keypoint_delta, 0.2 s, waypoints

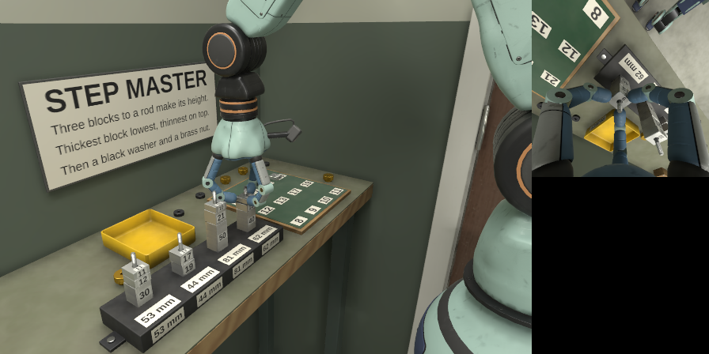R -39 283 575, 2 100 0, -34 1 -94, 26, tips 0 -22 132, 18 10 132, -18 9 132. Base. Camera 354, 0 38 92, 100 1 0

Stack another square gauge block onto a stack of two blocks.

R500502500503500510496500490t500494501i506503500m495503500 B500500500
